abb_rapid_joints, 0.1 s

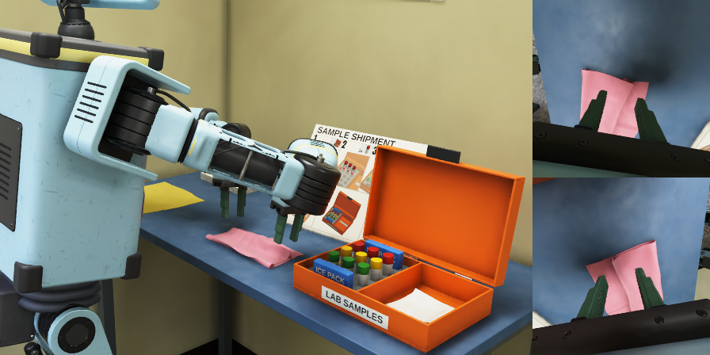R joints 73 34 -77 88 79 -85 -37, 459 -159 57, -13 14 -98, -99 2 13, 42. L joints 79 19 -86 80 83 -82 -31, 461 56 59, -14 -13 -98, 99 -1 -14, 42. Torso joints 511. Base. Camera -535 -1215 636, 63 72 -28, 76 -65 2
T_ROB_R: MoveAbsJ [72.8,33.7,-77.0,87.8,79.2,-85.4,-37.2], vmax, fine, tool0;
T_ROB_R: g_MoveTo 41.5;
T_ROB_L: MoveAbsJ [79.1,19.4,-85.7,79.6,82.5,-81.8,-30.8], vmax, fine, tool0;
T_ROB_L: g_MoveTo 42.1;
Set_torso [510.7];
Set_base [0.0,0.0,0.0];

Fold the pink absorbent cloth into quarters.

T_ROB_R: MoveAbsJ [73.3,35.5,-77.4,91.7,78.8,-83.4,-30.4], vmax, fine, tool0;
T_ROB_L: MoveAbsJ [79.9,18.7,-85.6,79.5,82.8,-82.3,-34.6], vmax, fine, tool0;
Set_base [0.0,-0.1,0.0];
